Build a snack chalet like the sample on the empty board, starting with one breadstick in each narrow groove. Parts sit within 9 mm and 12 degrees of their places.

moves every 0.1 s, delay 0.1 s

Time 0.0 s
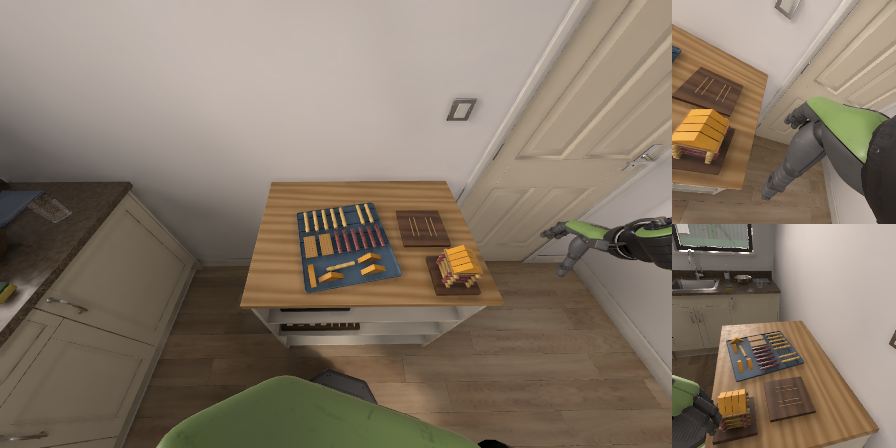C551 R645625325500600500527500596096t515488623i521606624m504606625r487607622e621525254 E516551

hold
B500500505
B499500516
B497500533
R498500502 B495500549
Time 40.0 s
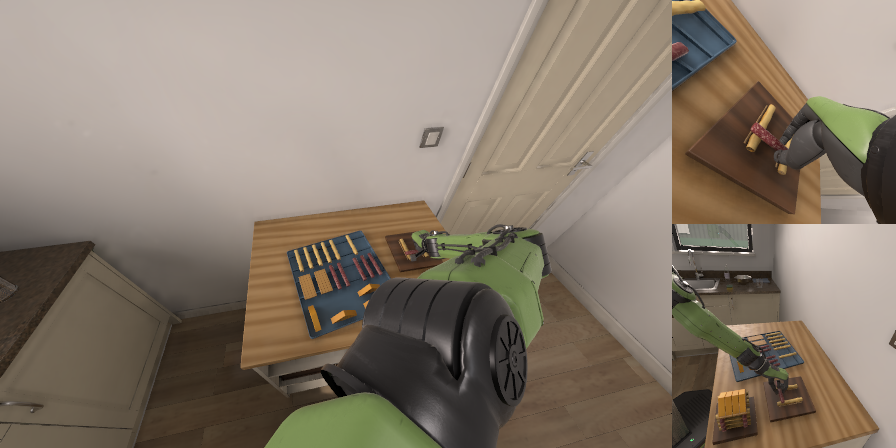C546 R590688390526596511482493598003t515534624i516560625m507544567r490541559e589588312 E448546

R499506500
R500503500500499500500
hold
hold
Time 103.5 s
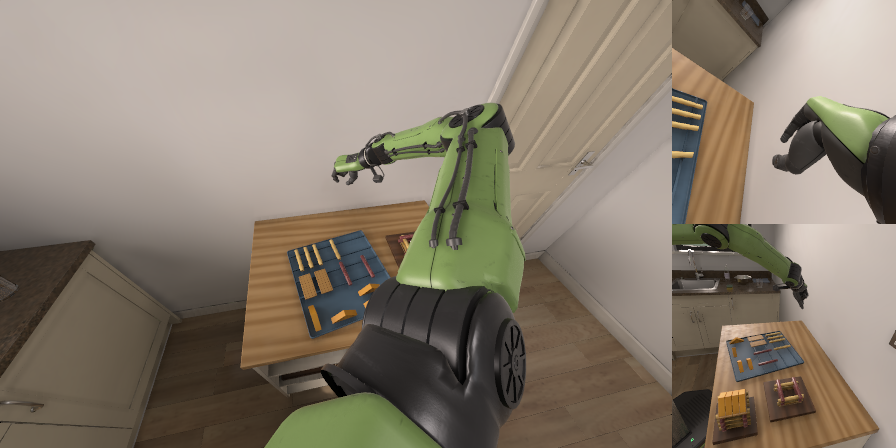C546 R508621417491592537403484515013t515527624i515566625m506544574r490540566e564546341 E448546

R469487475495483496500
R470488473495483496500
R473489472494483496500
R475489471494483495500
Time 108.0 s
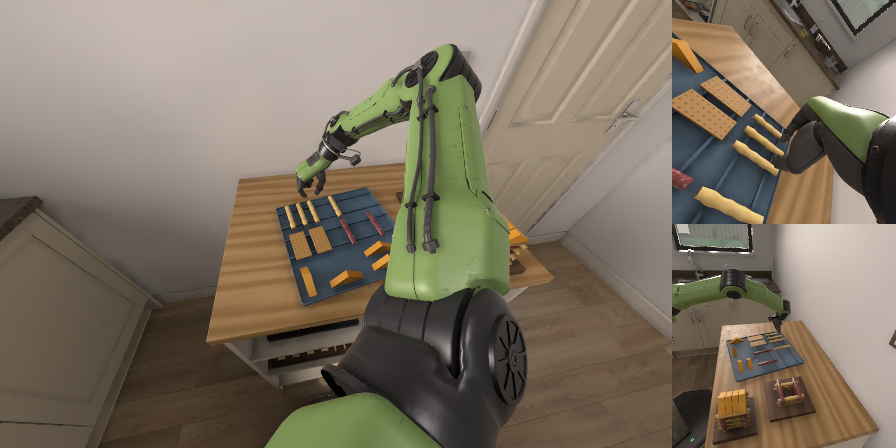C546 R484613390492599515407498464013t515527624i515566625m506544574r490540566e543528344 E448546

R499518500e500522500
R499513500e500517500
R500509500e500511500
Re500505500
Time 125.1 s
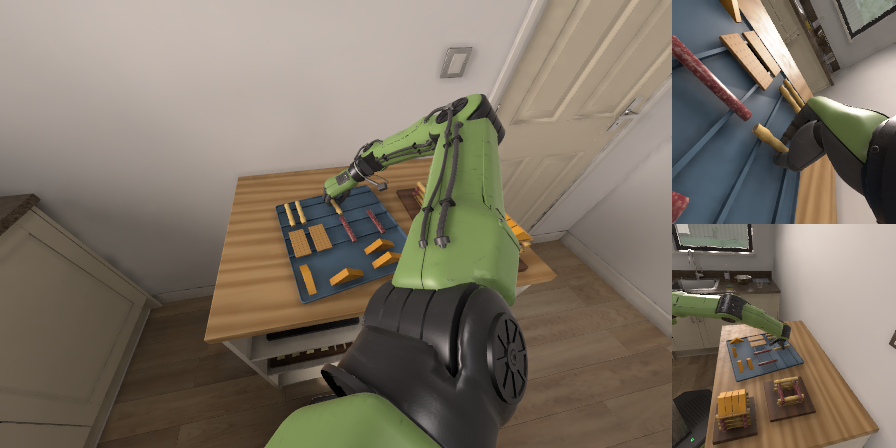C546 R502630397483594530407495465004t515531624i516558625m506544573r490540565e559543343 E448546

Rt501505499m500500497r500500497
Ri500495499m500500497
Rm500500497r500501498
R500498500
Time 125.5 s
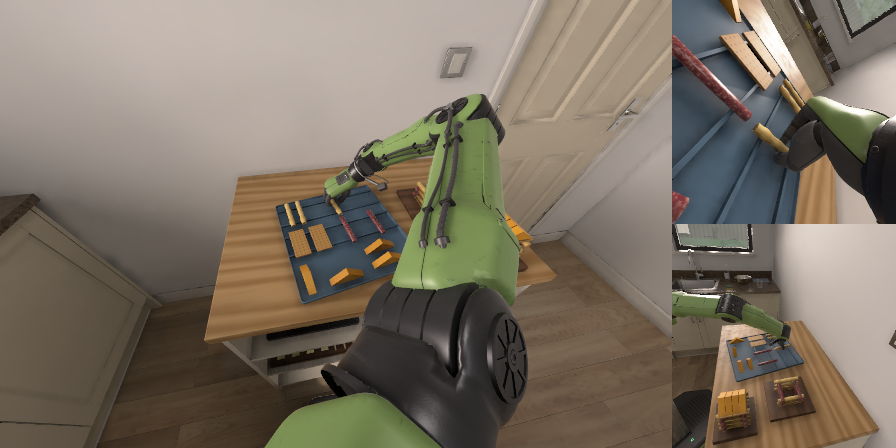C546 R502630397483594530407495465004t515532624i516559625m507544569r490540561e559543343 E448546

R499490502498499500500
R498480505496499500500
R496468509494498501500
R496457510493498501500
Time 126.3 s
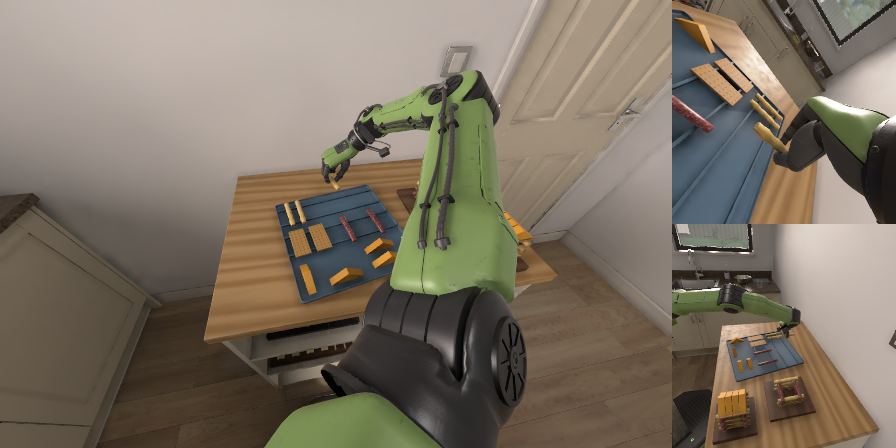C546 R501607402482596519407490463004t515532624i516559626m507544568r490541560e553535343 E448546

R501450520504505504500
R503449522506507505500
R504452523508508506500
R505453524510509507500
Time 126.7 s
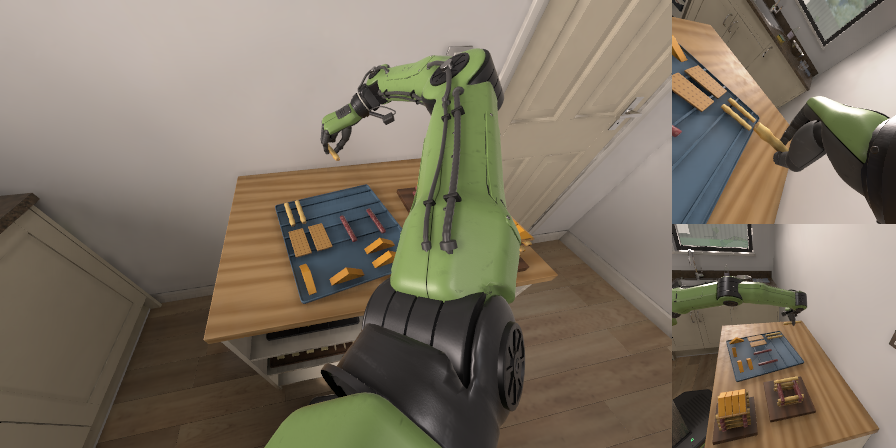C546 R501584410478594524406486469004t515532624i516559626m507544568r490541560e552529342 E448546

R507456526512510508500
R509459527513511509500
R512462526513511508500
R513464525512511508500
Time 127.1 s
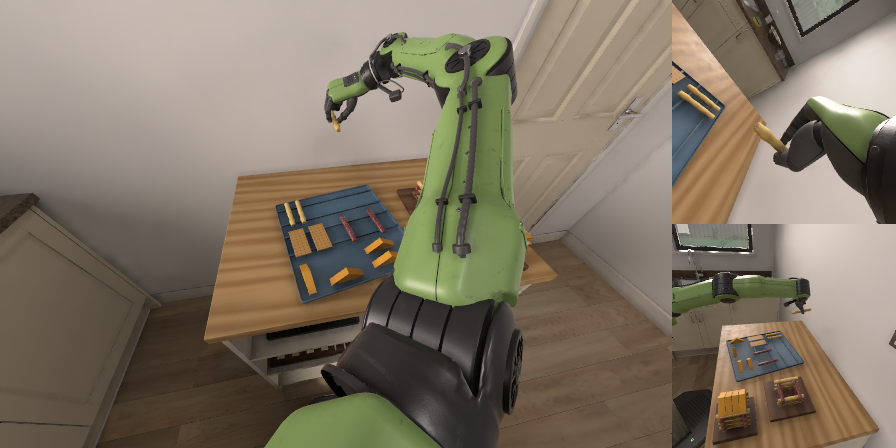C546 R504566422473586542404479480004t515532624i516559626m507544568r490541560e555525340 E448546

R514466524512511508500
R515469524512512508500
R518471524512512508500
R519472523512512508500
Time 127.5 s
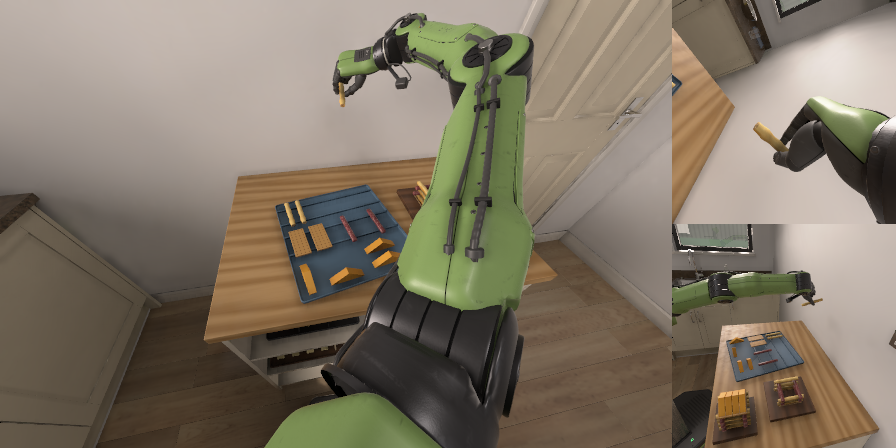C546 R509551432472574561405471491004t515532624i516559626m507544568r490541560e558524338 E448546

R521472521512512508500
R522473520511512508500
R524474519511513507500
R526474518511514507500
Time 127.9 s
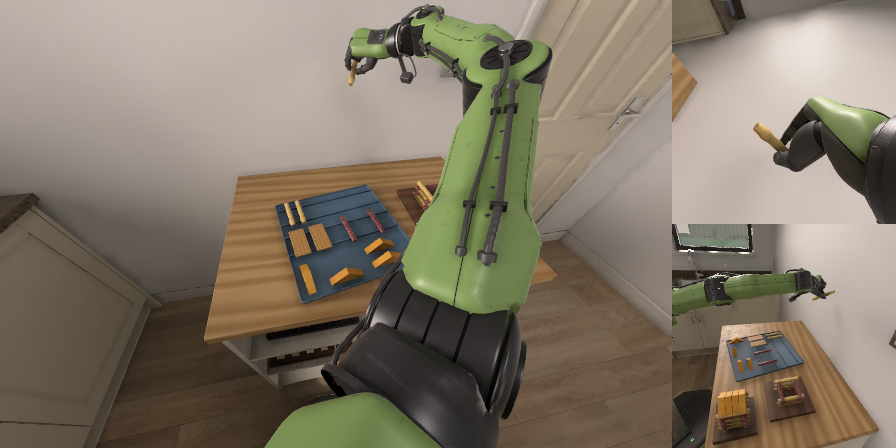C546 R518540442476560576408460502004t515532624i516559626m507544568r490541560e563526336 E448546

R528477517510514508500
R529474516510514508500
R531477514509514507500
R532477512509514507500
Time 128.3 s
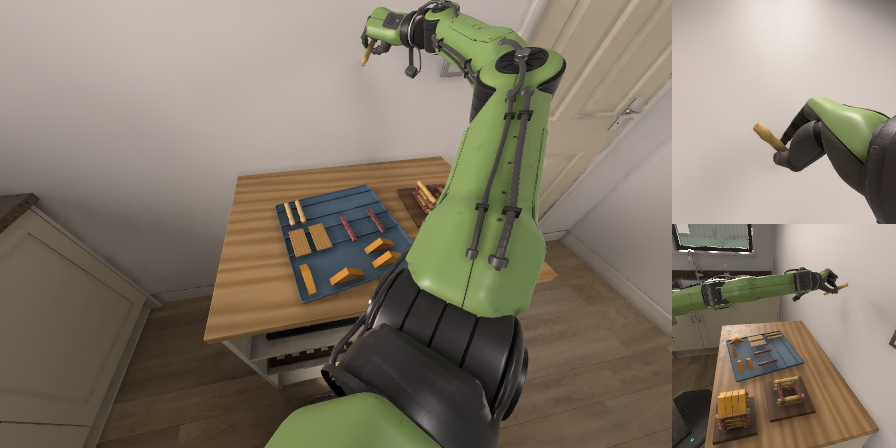C546 R530528450487546588415450514004t515532624i516559626m507544568r490541560e566527335 E448546

R534479511508515508500
R535481510508515508500
R537482509507515508500
R538484507507515508500
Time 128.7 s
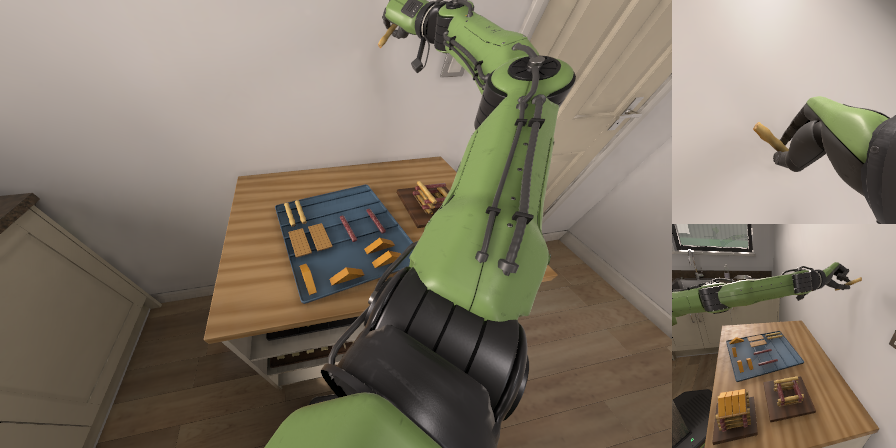C546 R545519455501535594425438524004t515532624i516559626m507544568r490541560e569529334 E448546

R539486505506516508500
R539490503505516508500
R539489501505516508500
R540492499504516508500
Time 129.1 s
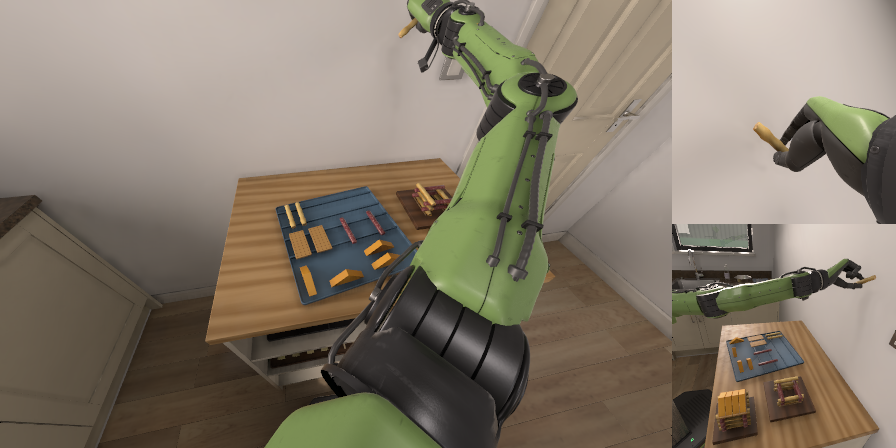C546 R562515457518528594439428533004t515532624i516559626m507544568r490541560e572534333 E448546

R540494497504516508500
R537496497503515508500
R523497498502510505500
R509499499
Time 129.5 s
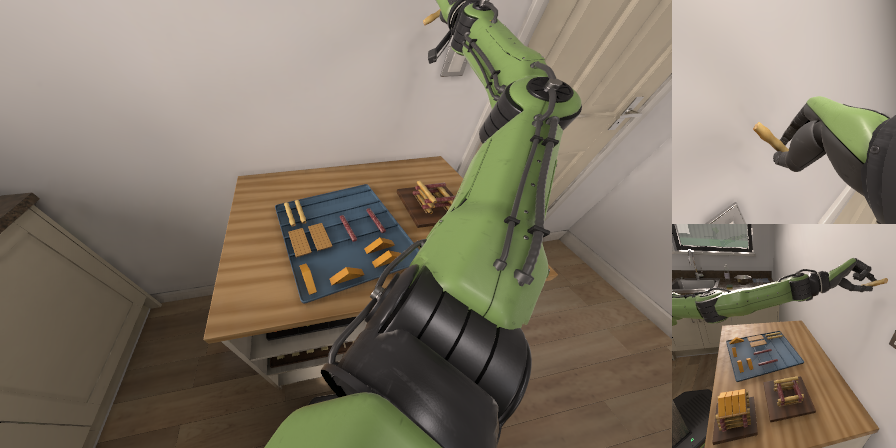C546 R579510456535527590457420541004t515532624i516559626m507544568r490541560e574535333 E448546

hold
R499500500
hold
hold
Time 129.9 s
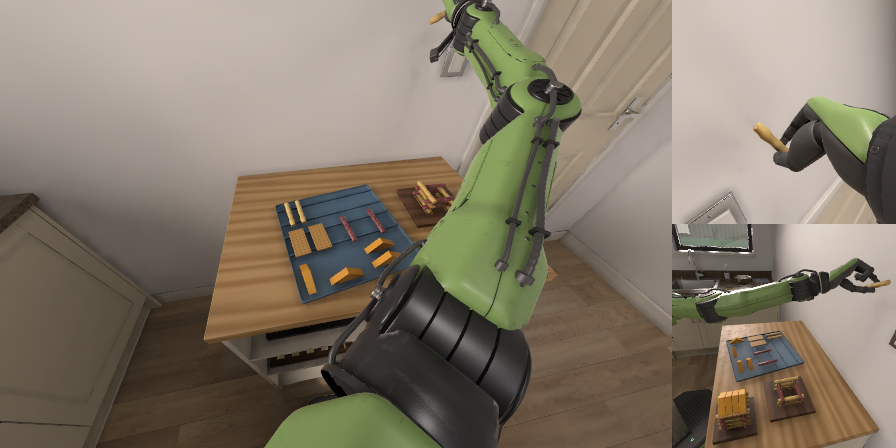C546 R581510456538527588459419542004t515532624i516559626m507544568r490541560e574535333 E448546

R515502498501506504500
R531505495501513508500
R539508492501516510500
R538508491500516510500
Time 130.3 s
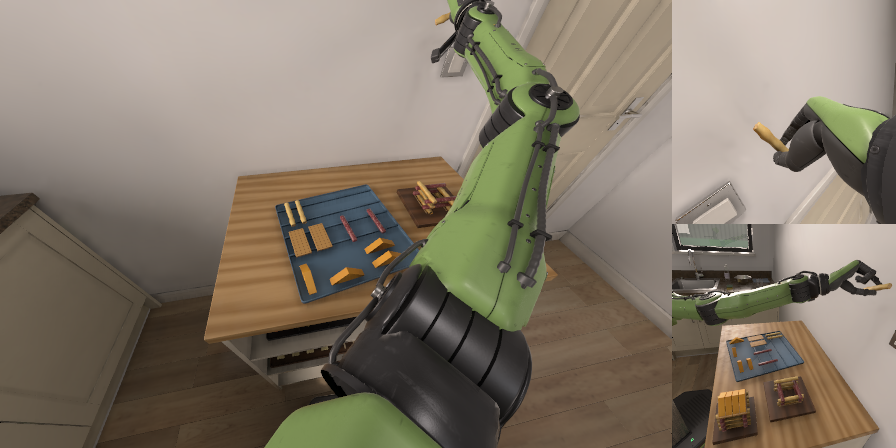C546 R588511455544529585468417545004t515532624i516559626m507544568r490541560e575537333 E448546

R536510489499516510500
R534511488498516510500
R532514487498515510500
R531515487497515510500
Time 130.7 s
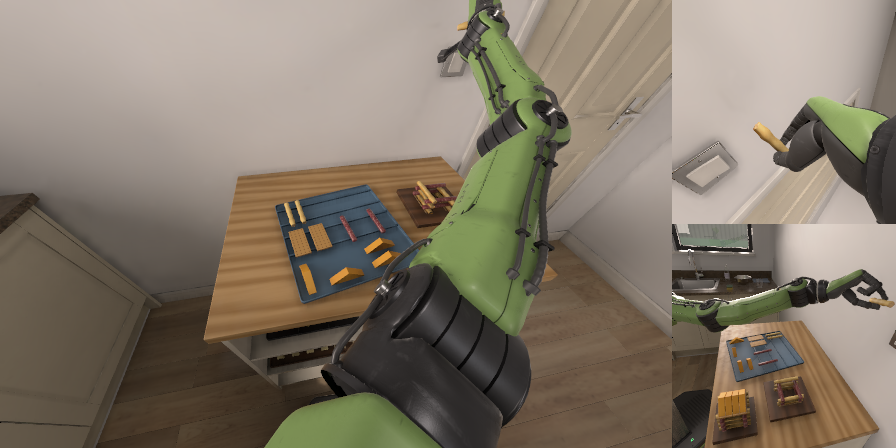C546 R603516451557537573491414550004t515532624i516559626m507544567r490541560e576542333 E448546

R528518486497514511500
R526520485496514511500
R523522484495514511500
R521524484495514511500
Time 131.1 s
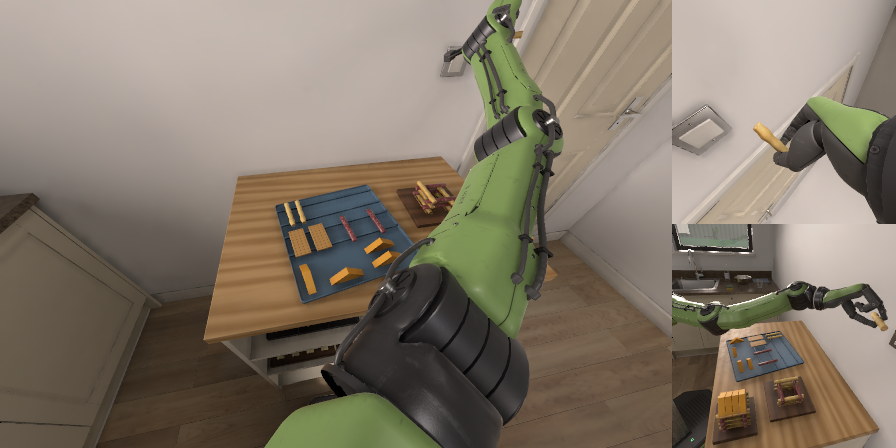C546 R616524445564550559515417554004t515532624i516559626m507544567r490541560e576545333 E448546

R518525483494513511500
R515526482493513512500
R511527482493512512500
R508527482493512512500
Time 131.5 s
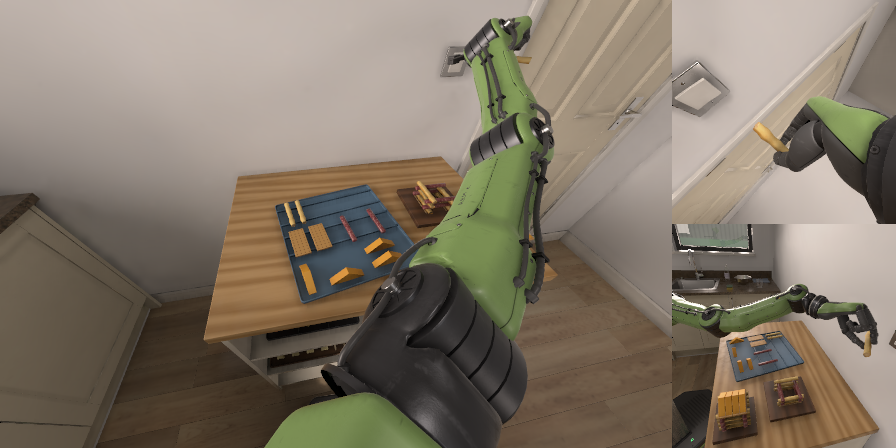C546 R623535438564565542538426556004t515532624i516559626m507544568r490541560e575548334 E448546

R505528482492511513500
R502529481491510513500
R499528481491510513500
R496528481491509513500
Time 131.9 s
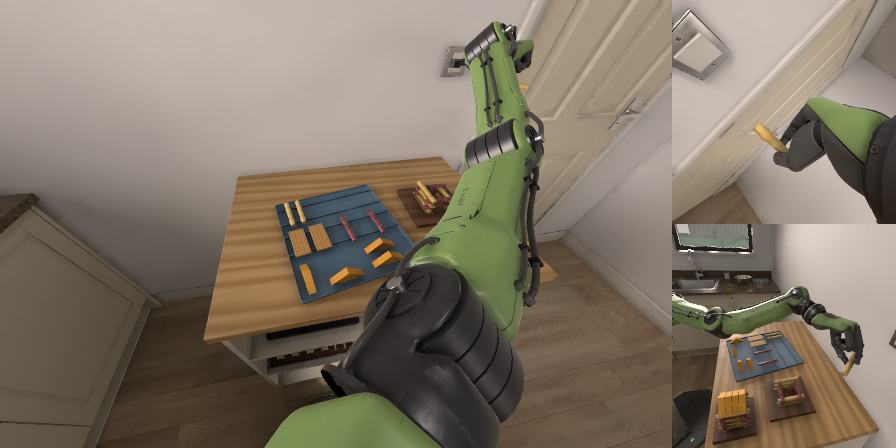C546 R626547430556579524559441556004t515532624i516559626m507544567r490541560e574550335 E448546

R493528481490509513500
R490528481490508513500
R487528482490508514500
R484528482490507514500
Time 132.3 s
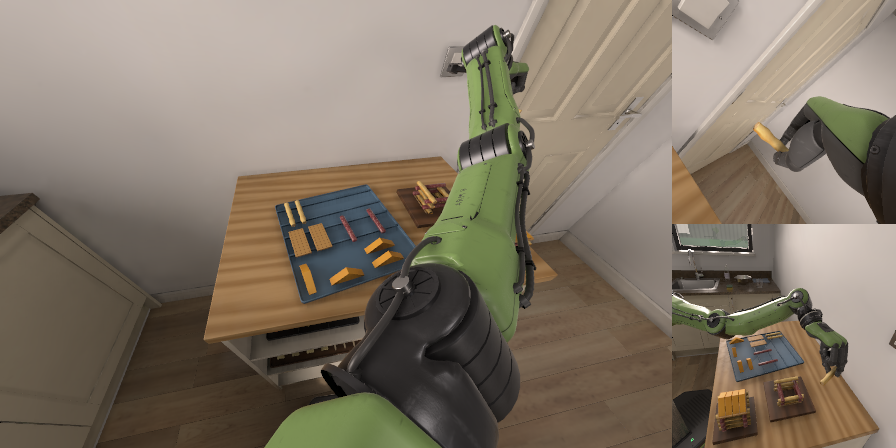C546 R623560422542590506575461554004t515532624i516559626m507544567r490541560e572552337 E448546

R480528482489507513500
R478528483489507513500
R475529483488507513500
R472530484488507512500
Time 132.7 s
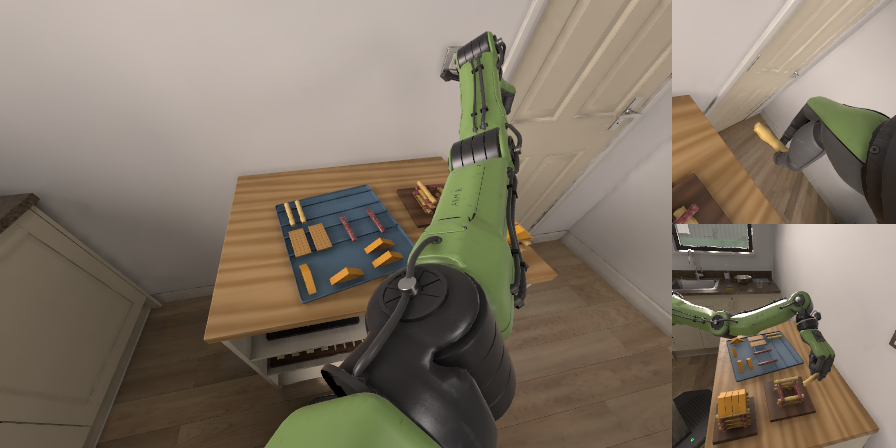C546 R614571414524596489586485550004t515532624i516559626m507544567r490541560e569555339 E448546

R470533484487508510500
R470537485487510508500
R473543487488512504500
R478547488490512499500e485518505
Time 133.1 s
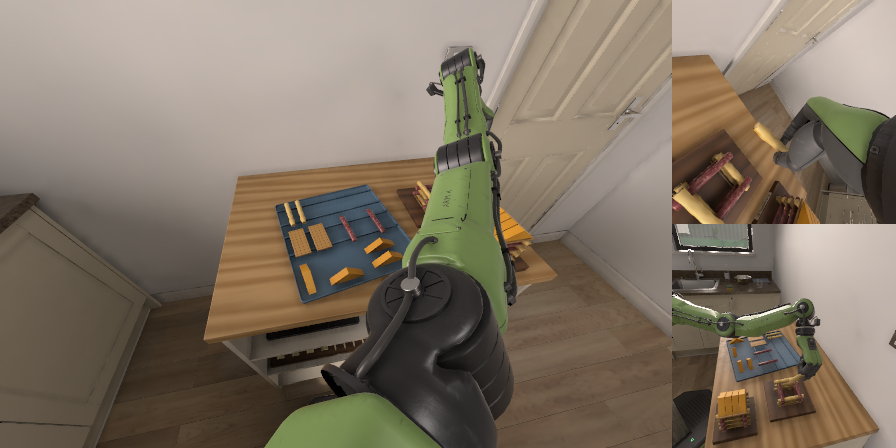C546 R602585407507595470591506540004t515532624i516559626m507544567r490541560e564559341 E448546

R488547490493511495500
R496545491496510492500
R502534493498508492500
R503525494499505493500
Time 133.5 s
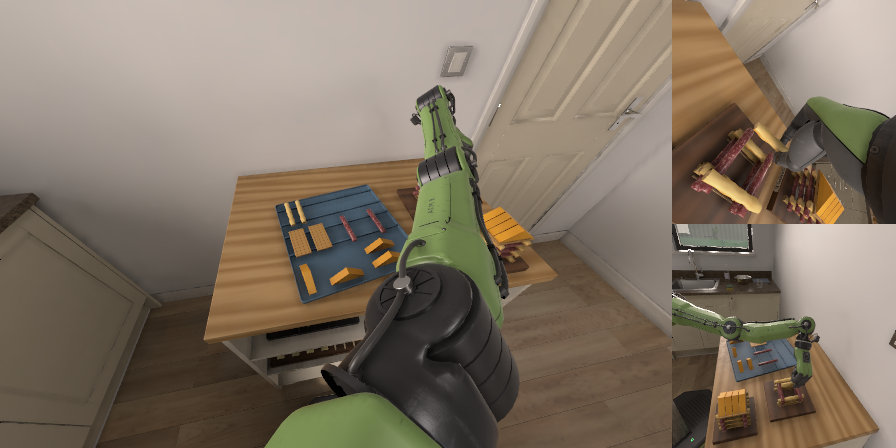C546 R596604402506591459597504524004t515532624i516559626m507544567r490541560e559566343 E448546

R502512497
hold
R500500500500500500500
hold
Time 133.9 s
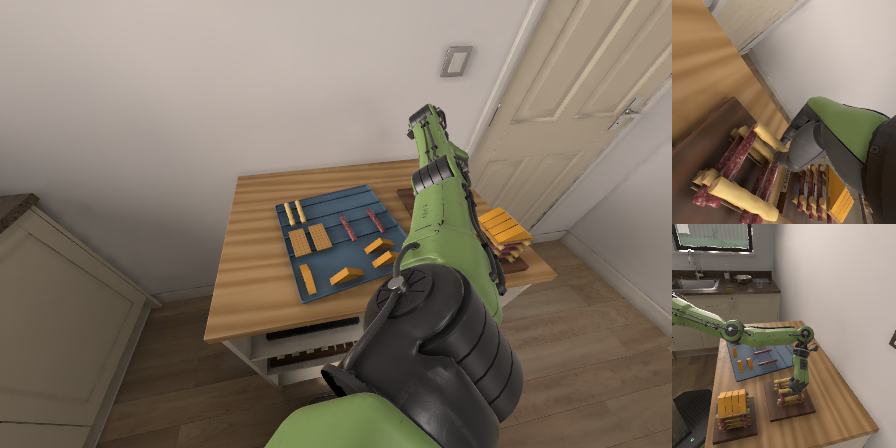C546 R597611401510590457598498519004t515532624i516559626m507544567r490541560e557570343 E448546

hold
hold
R500499499
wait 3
R502504500
R504509500
R503510500
R501507500
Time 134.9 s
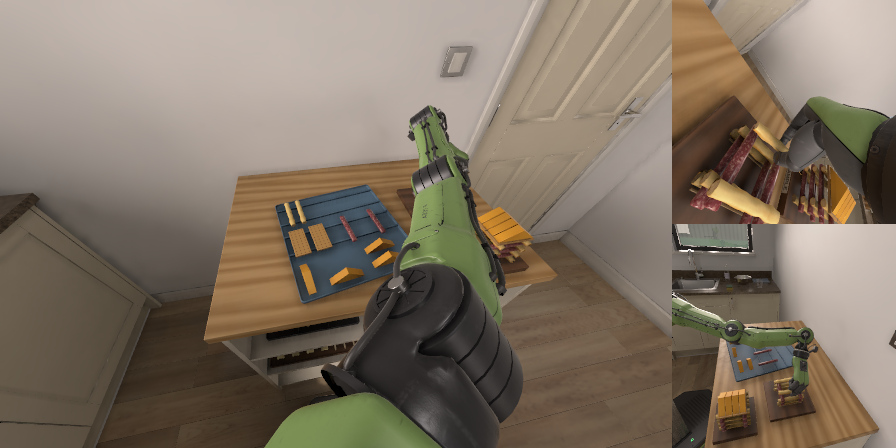C546 R598613401510590457598499519004t515532624i516559626m507544567r490541560e557570343 E448546

R500506500
R500505500
R500503500
hold
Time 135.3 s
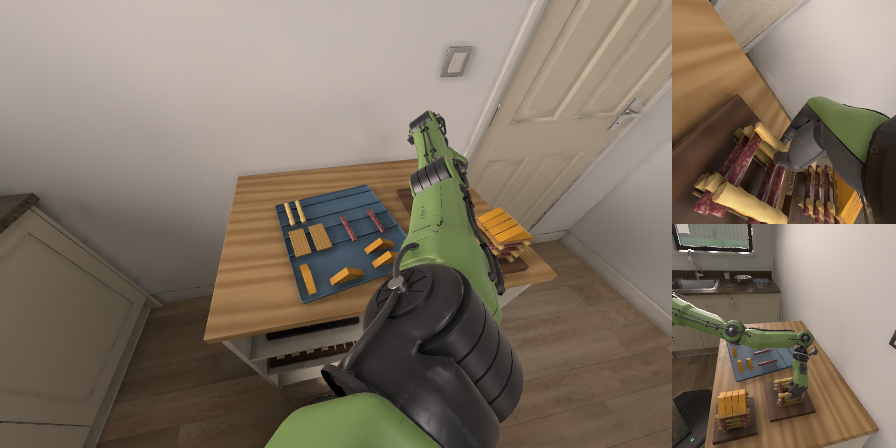C546 R598616401510590457598499519004t515532624i516559626m507544567r490541560e557571343 E448546

hold
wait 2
R500500500500500501500t501504499i501497499m500500499r500500499
Rt500501500i500499500
R500500500500500500500t500499500i500501500m500500501r500500501
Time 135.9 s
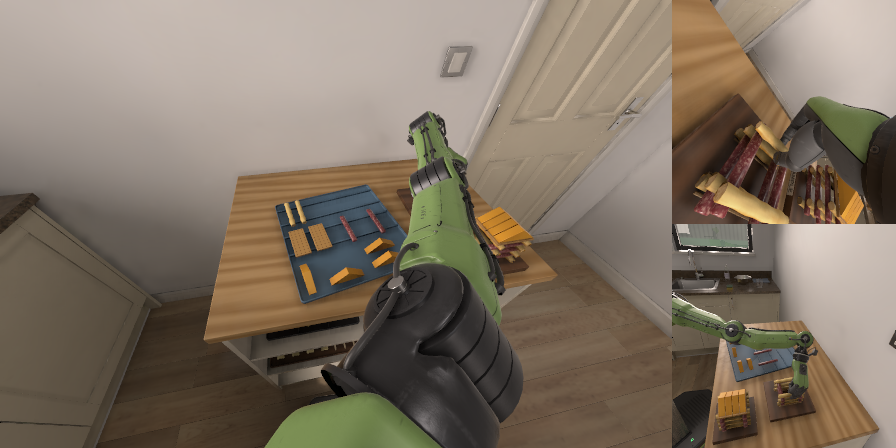C546 R598616401509590457598499519004t515532624i516559626m507544567r490541560e556571343 E448546

Rt500498500i500502500m500500501r500500501
Rt500497500i500503500
Rt500496500i499504500
Rt500498500i499505500m500500501r500500501
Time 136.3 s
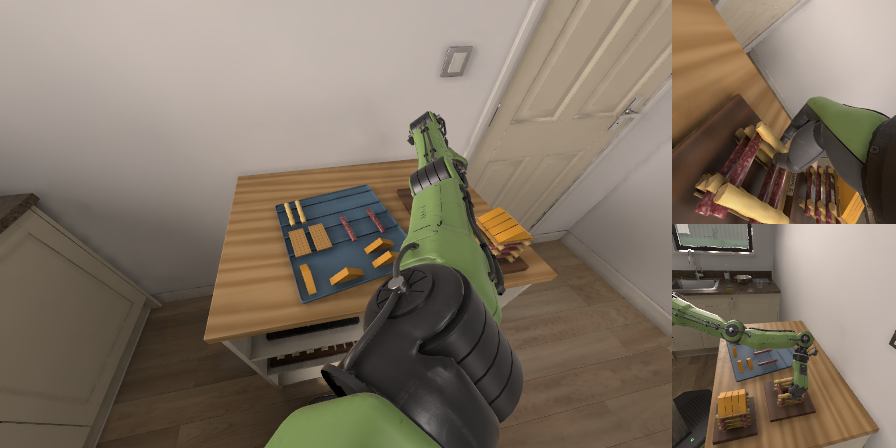C546 R598616401509590457598499519008t515530624i516561626m507544568r490541560e556571343 E448546

Rm500500502r500499504
Rr500499504
Rm500500502r500499504
Rm500500502
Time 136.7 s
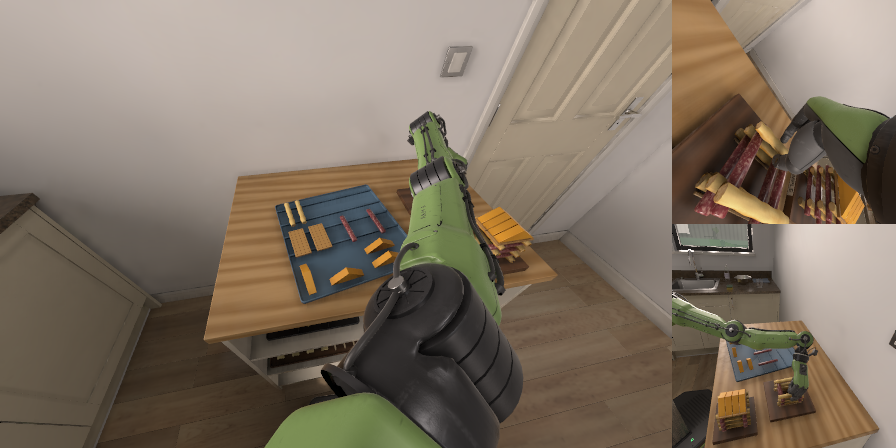C546 R598616401509590457598499519012t515528624i515566626m507544570r490540563e556571343 E448546

Rm499500502
Rm499500502
Rm500500502
Rm500500502
Rm500500502
R499497500
R499493500e500494500
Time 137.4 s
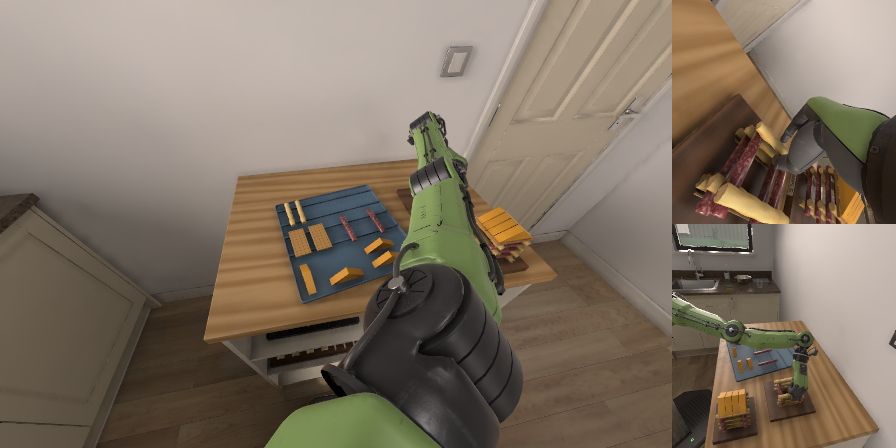C546 R598616401509590457598499519012t515528624i515566626m506543574r490540565e556571343 E448546

R500488499e500488500
R500483499e500482500
R500480499e500479500
R500476500e500477500
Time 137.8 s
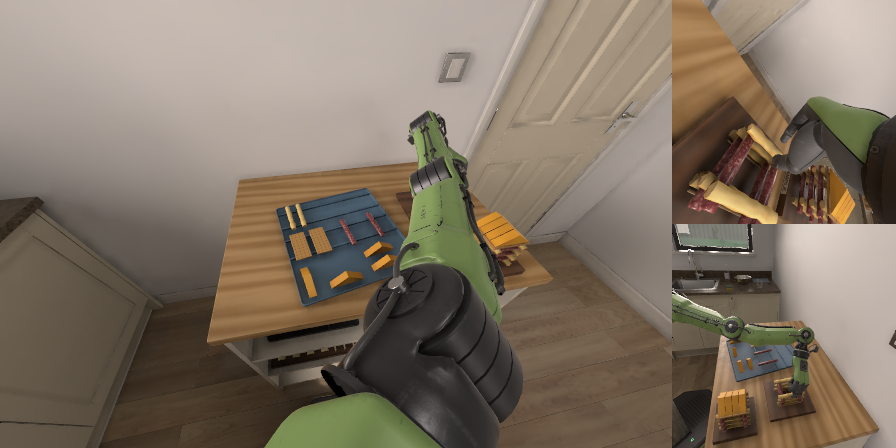C546 R598616401509590457598499519012t515528624i515566626m506543574r490540565e556572343 E448546

R500472500e501476500
R500473500e501476500
R500474500e501476500
R500477500e500477500
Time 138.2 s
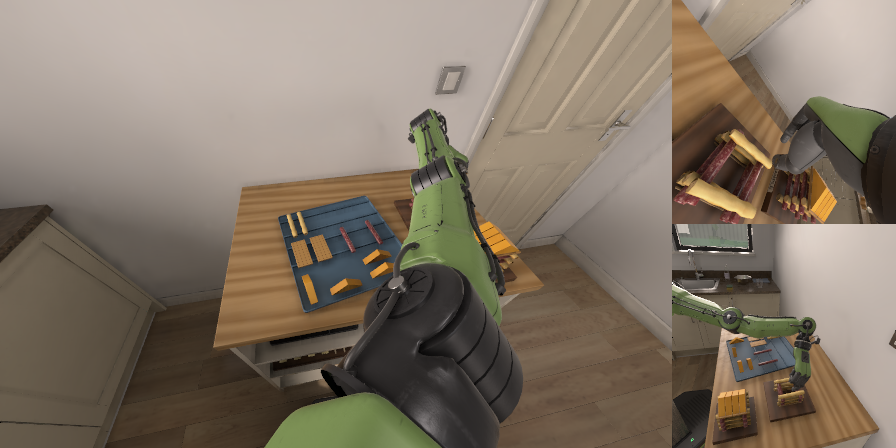C546 R598615401509590457598499519012t515528624i515566626m506543574r490540565e557572343 E448546

R500477500e500478500
R500478500e500479500
R499479500e500479500
R499478500e500478500
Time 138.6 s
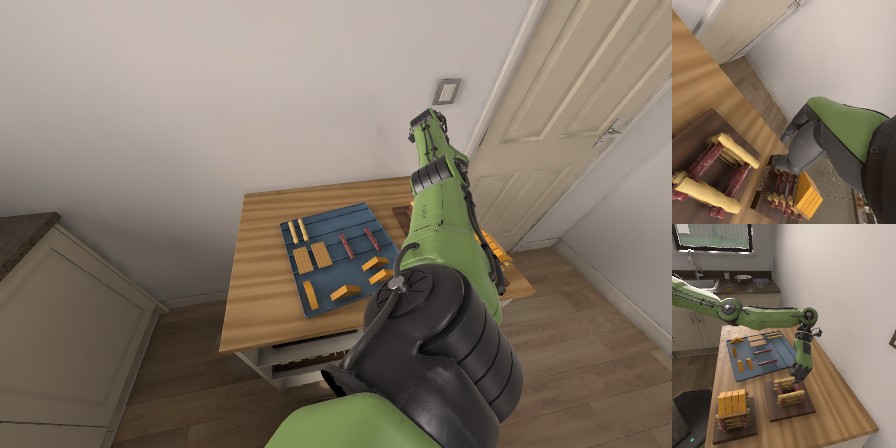C546 R598614401509590457598499519012t515528624i515566626m506543574r490540565e557571343 E448546

R500479499e500478500
R500478499e500478500
R500477500e500478500
R500477500e500478500
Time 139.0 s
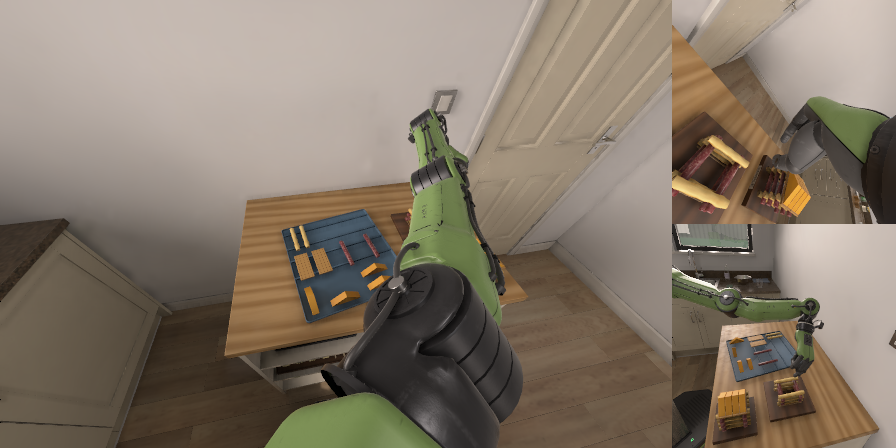C546 R598614401509590457598499519012t515528624i515566626m506543574r490540565e557572343 E448546

R500478500e500478500
R500478500e500478500
R500479500e500478500
R499478499e500478500
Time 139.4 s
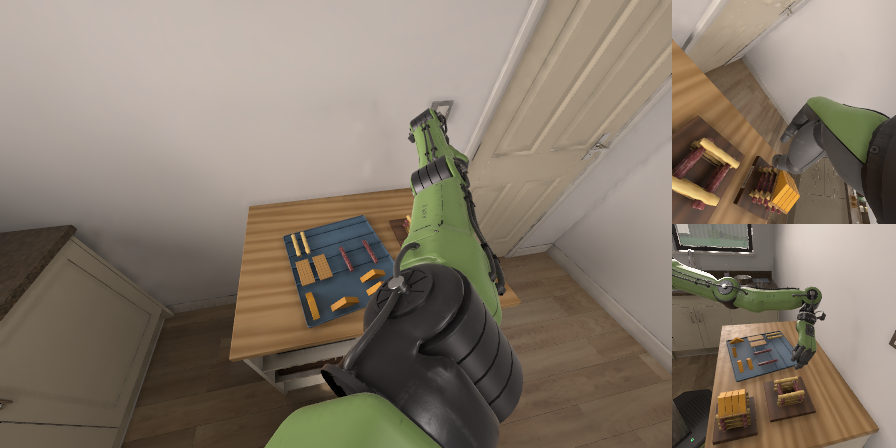C546 R598614401509590457598499519012t515528624i515566626m506543574r490540565e557571343 E448546

R499478499e500478500
R500478500e500478500
R500478500e500478500
R500477500e500478500
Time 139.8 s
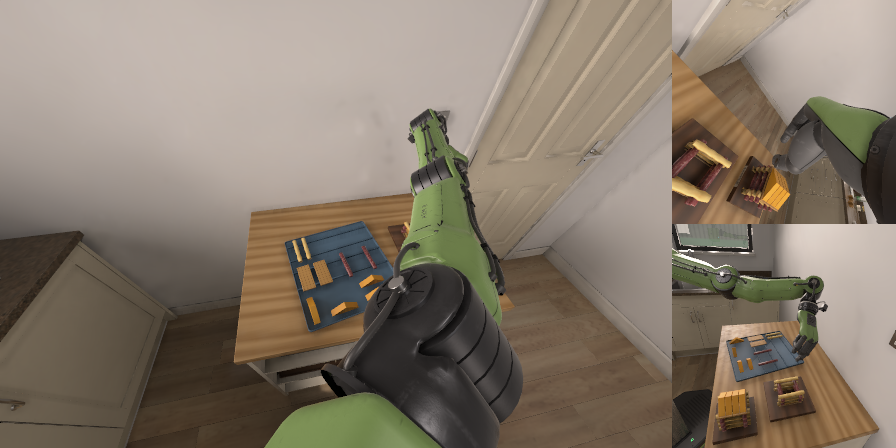C546 R598615401509590457598499519012t515528624i515566626m506543574r490540565e557572343 E448546

R500478500e500478500
R500479500e500478500
R499482499e499479500
R499487499e499483500
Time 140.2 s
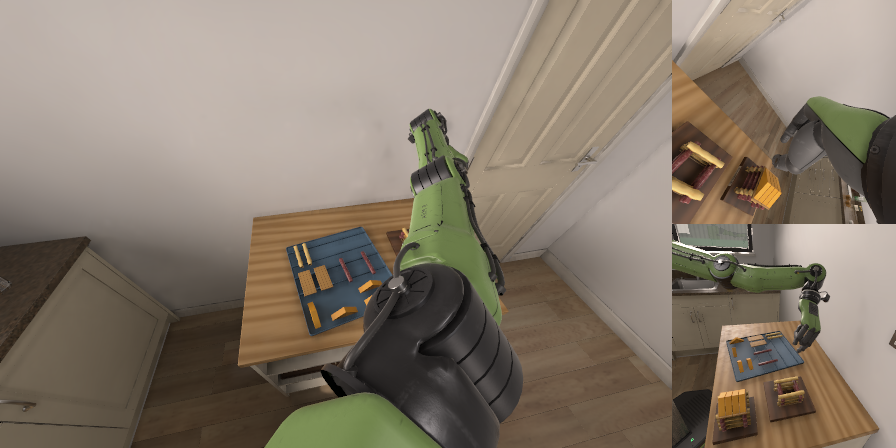C546 R598615401509590458598499519012t515528624i515566626m506543574r490540565e557572343 E448546

R500492500e499489500
R500496500
hold
hold
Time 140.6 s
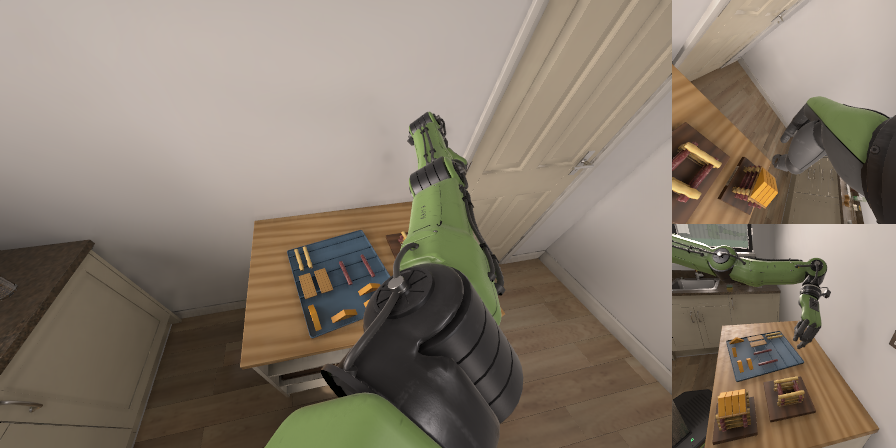C546 R598616401509590457598499519012t515528624i515566626m506543574r490540565e556571343 E448546

R492504502500499500500t500501500i500499499
R483510504500498499500
R472519506501497498500
R465525507501497498500
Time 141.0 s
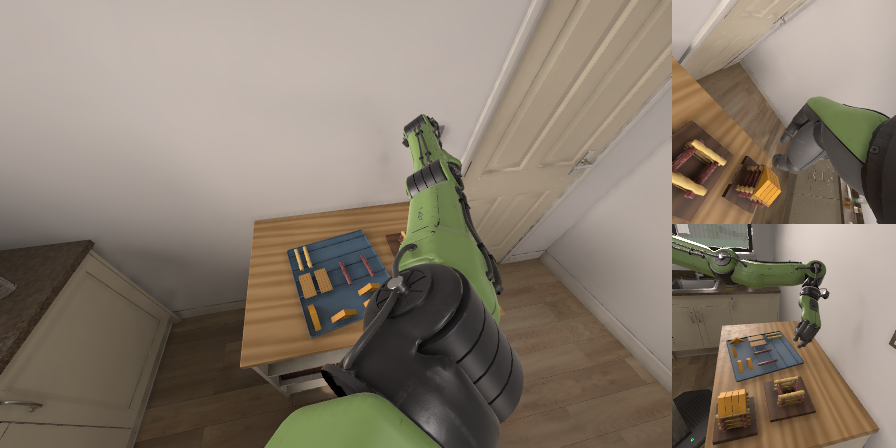C546 R594619402511590458598498521011t515528624i515565625m506544574r490540565e555573343 E448546

R459530506501496499500
R457532503501496499500
R457534500501496499500
R457534497501496500500
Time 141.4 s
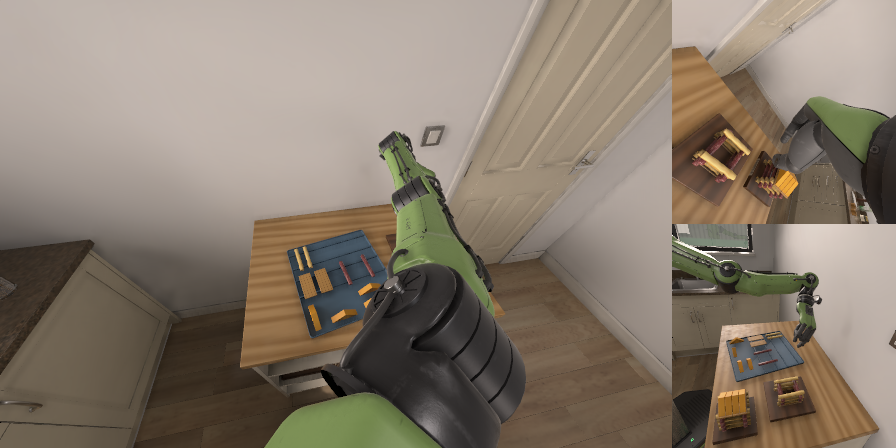C546 R577632404515590460596496526011t515529624i515565625m506544574r490540565e549582342 E448546

R458534495501497500500
R458534492501497501500
R459534489501497501500
R459534487501497501500
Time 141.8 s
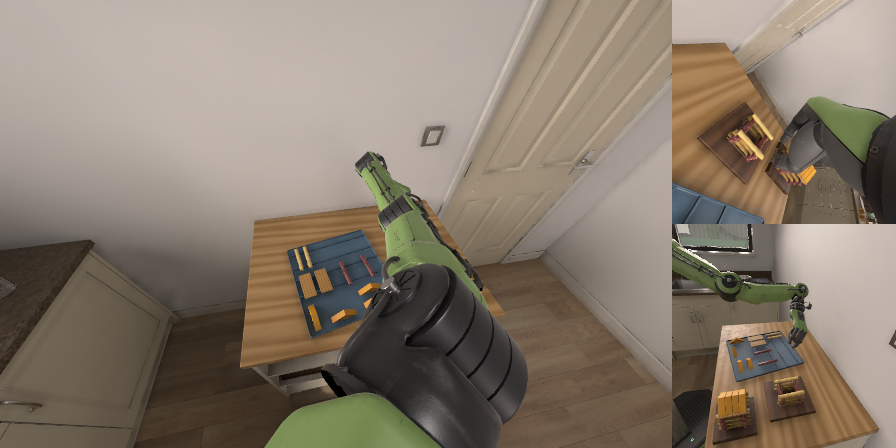C546 R560646401517591462595496531011t515529624i515565625m506544574r490540565e543593339 E448546

R460533484501498502500
R461533481500498502500
R462532479500498502500
R462532477500498503500
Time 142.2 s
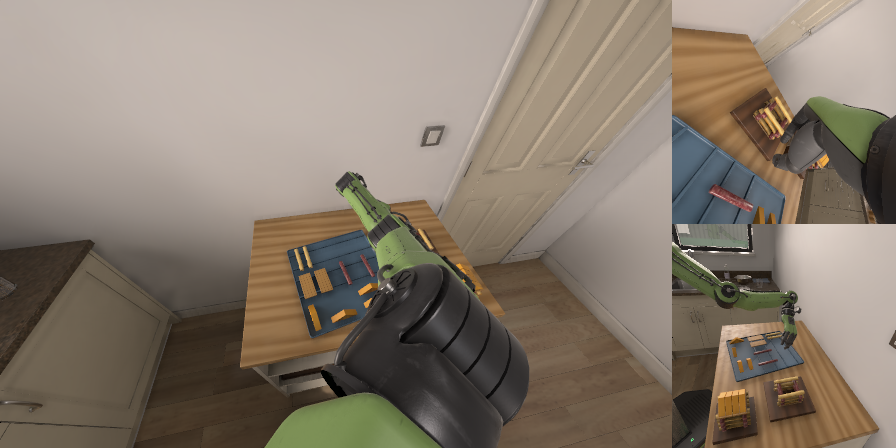C546 R543660394516592464594497535011t515529624i515565625m506544574r490540565e537603334 E448546

R463531475500499503500
R464530472500499503500
R465529470500499503500
R466527469500500504500
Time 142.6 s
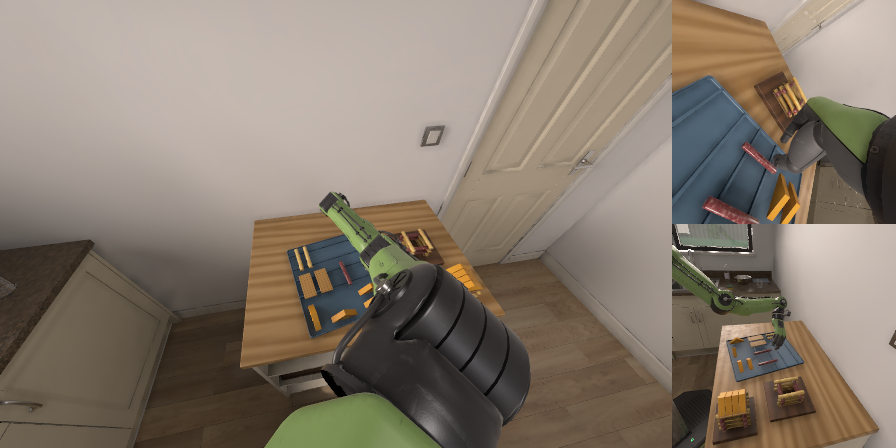C546 R528673383513592464593501536011t515529624i515565625m506544574r490540565e533613327 E448546

R469524470499500504500
R472521472499500503500
R478516477499501503500
R484512483
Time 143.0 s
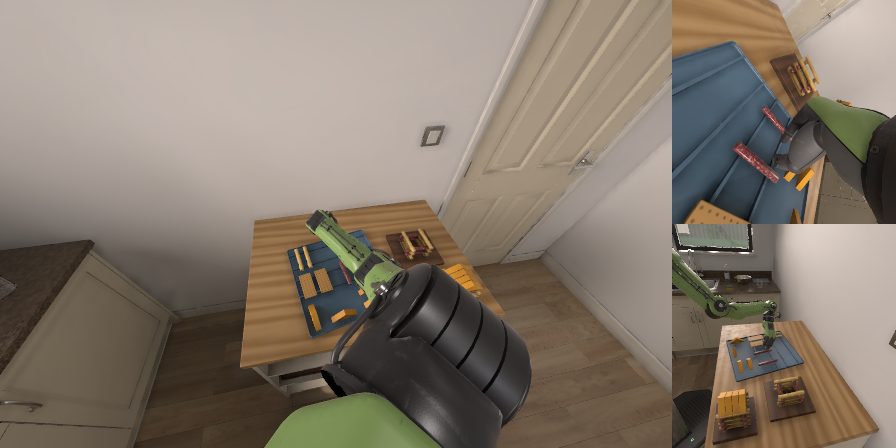C546 R516683371509593464593505536011t515529624i515565625m506544574r490540565e529620319 E448546

R491507491
hold
hold
hold
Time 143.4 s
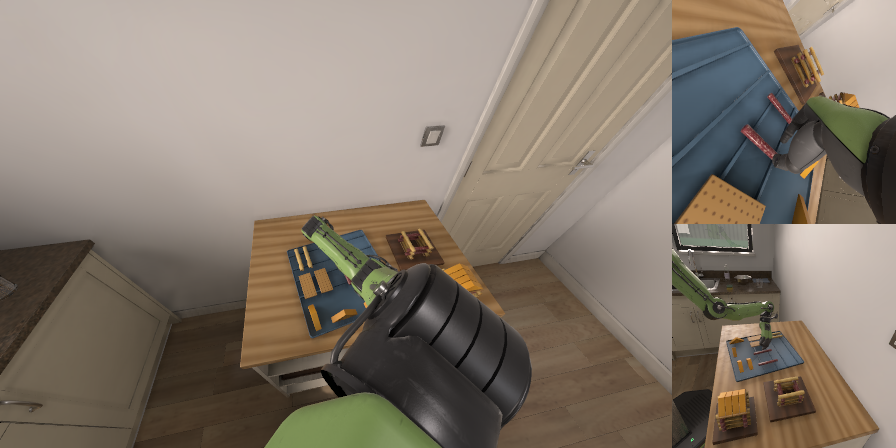C546 R513685367507593463593507536011t515529624i515565625m506544574r490540565e528623316 E448546

hold
hold
R501505500500500500500
R503511499
R503514499500500501500
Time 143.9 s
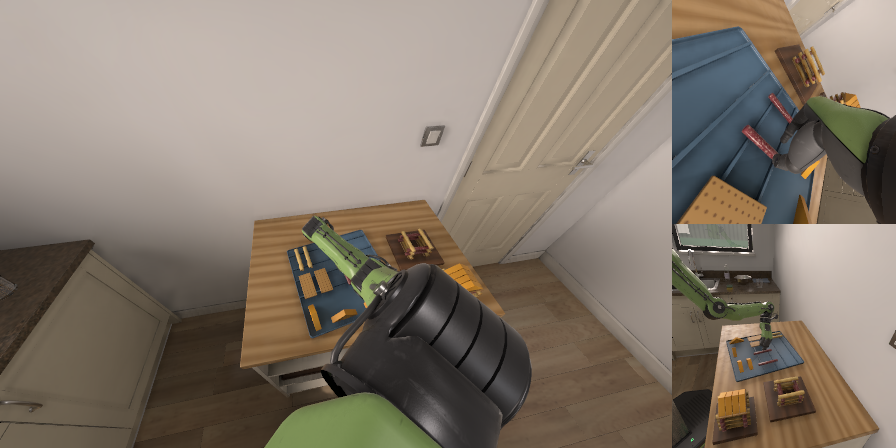C546 R513687368507593463593507535011t515529624i515565625m506544574r490540565e528623316 E448546

R502514499
R500512499
R500510499501500501500
R500508500
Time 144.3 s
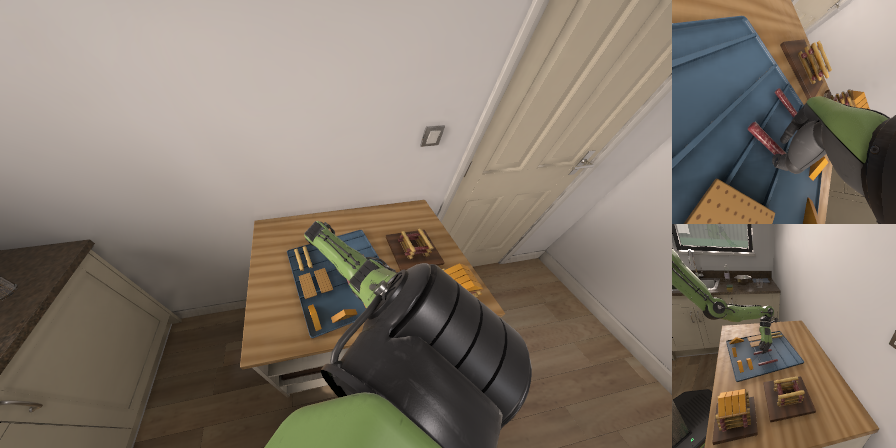C546 R514692367506593463593508535011t515529624i515565625m506544574r490540565e527623316 E448546

R500506500
hold
R500501500500500500500
hold
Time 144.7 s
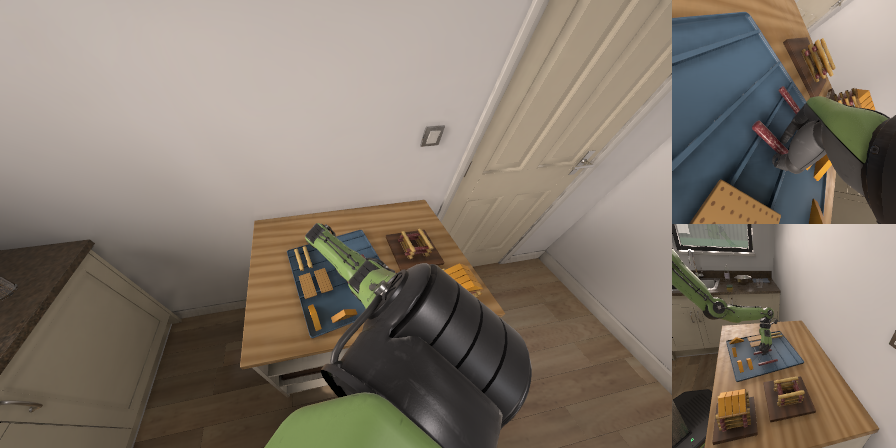C546 R514694367505593464593509535011t515529624i515565625m506544574r490540565e526623316 E448546

hold
Rt500503500i500498500
Rt500504500i501492500
Ri500497500
Rt499504500i500496500
Ri500497500
